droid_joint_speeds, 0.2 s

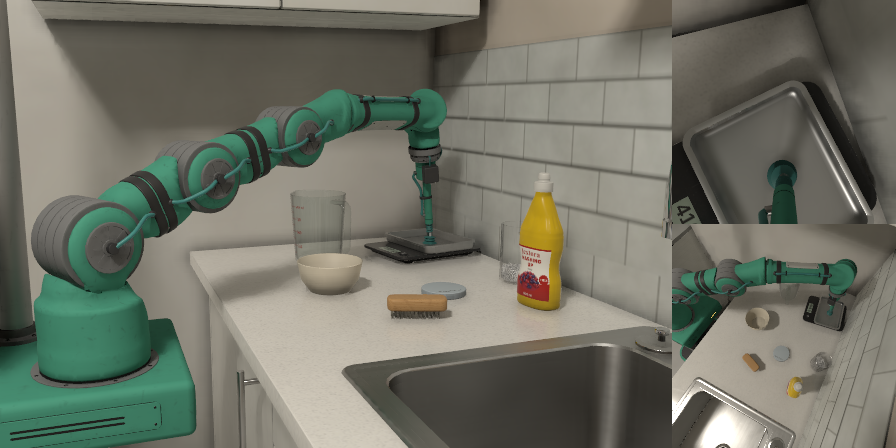R joints -27 67 -4 27 -23 92 98, 787 398 16, 16 15 -97, 98 -16 14, 40. Torso joints 511. Camera 80 -1001 345, 32 93 -18, 95 -32 0

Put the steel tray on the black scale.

[0.01, -0.15, 0.08, 0.14, 0.08, -0.11, 0.02, 0.00, 0.001]
